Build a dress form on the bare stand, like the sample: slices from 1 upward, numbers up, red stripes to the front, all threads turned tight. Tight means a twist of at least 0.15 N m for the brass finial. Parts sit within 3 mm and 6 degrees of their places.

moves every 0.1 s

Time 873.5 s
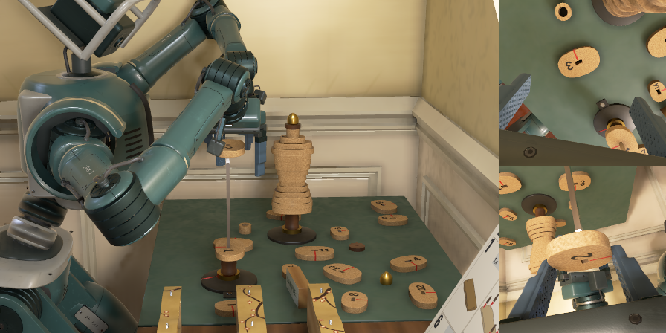C516 R490599616499567574400499499058e456598520 L495625664500600500573500431104e477552734

hold
R500507500
R500514500
R500520500
R500523500
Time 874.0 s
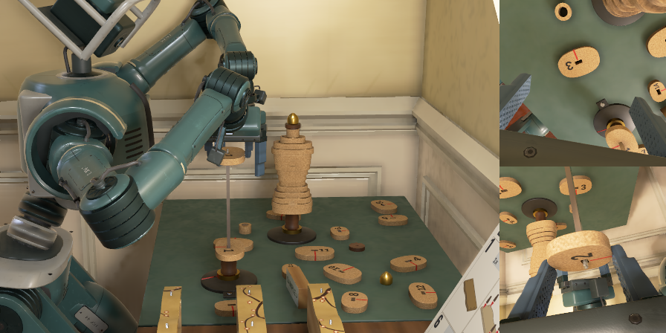C516 R490603617499567574400499499058e454599519 L495625664500600500573500431104e477552734

R500533500
R500543500499500499500
R500551500
R500554500500500500500
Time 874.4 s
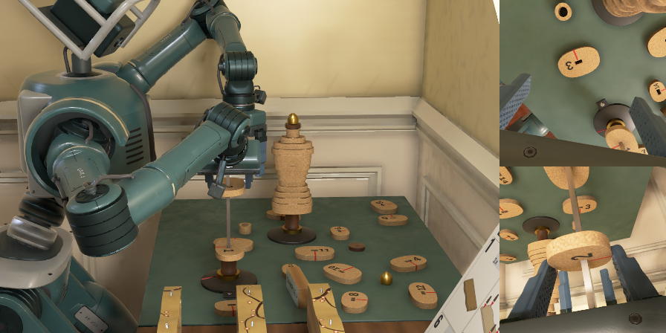C516 R490618617499568574400500499059e449602517 L495625664500600500573500431104e477552734

R500554500
R500551500
R500540500
R500528500
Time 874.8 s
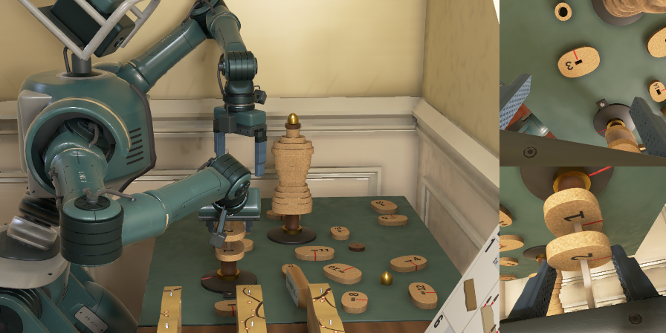C516 R491642617499567574400500499059e446605517 L495625664500600500573500431104e477552734

R500517500
R500510500500500500510
hold
R500501500
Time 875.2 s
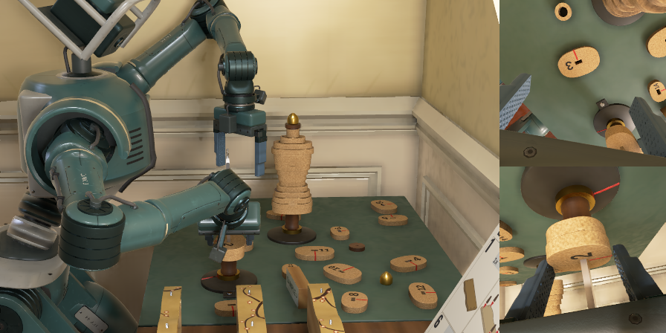C516 R491647617499568574400500499067e446606517 L495625664500600500573500431104e477552734

hold
hold
hold
R500493495
R501485488
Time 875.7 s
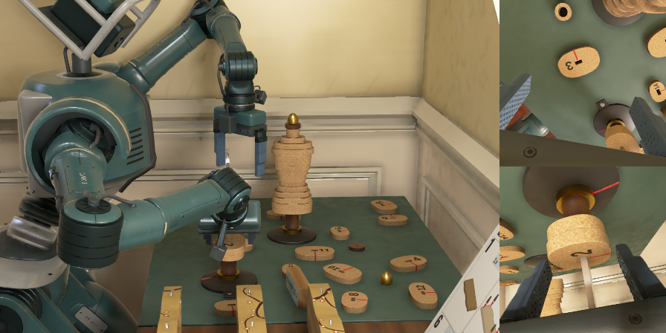C516 R491645615499568574400500499069e445606517 L495625664500600500573500431104e477552734

R503477475
R506473464
R509472453
R513474446500500500500
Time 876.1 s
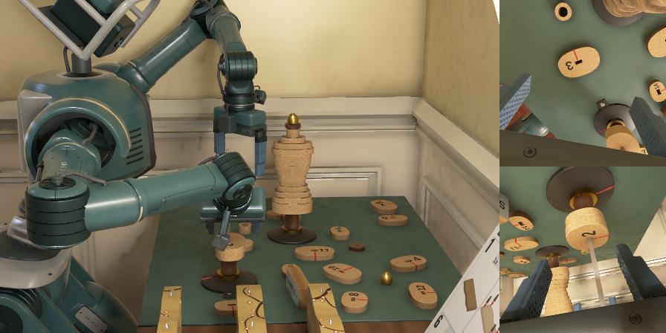C516 R493634599500568574400500499069e435597514 L495625664500600500573500431104e477552734

R515475443
R514478446
R510484457
R507489471
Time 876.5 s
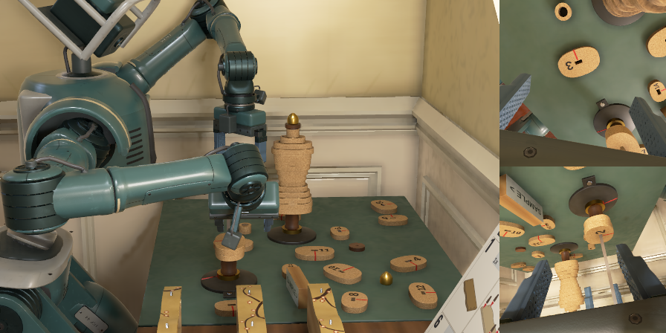C516 R498625579500568574400501499069e428592513 L495625664500600500573500431104e477552734

R504495485
hold
hold
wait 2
B499500500
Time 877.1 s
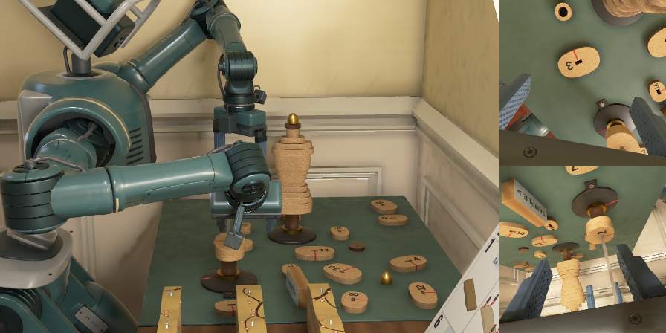C516 R499625576500568574400501499069e428592513 L495625664500600500573500431104e477552734

B494499500
B487499500
B486499500
hold
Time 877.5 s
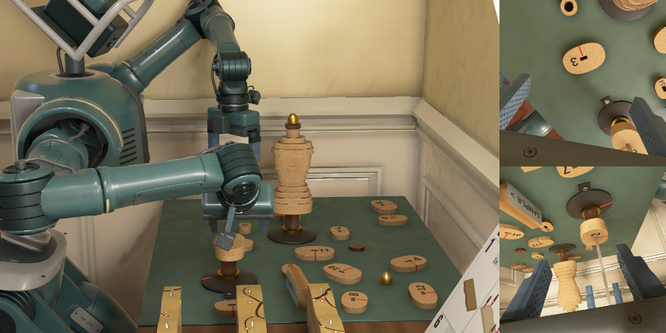C516 R496625576500568574400500499069e424592513 L491625663500600500573500431104e473552734

hold
hold
hold
R499499500
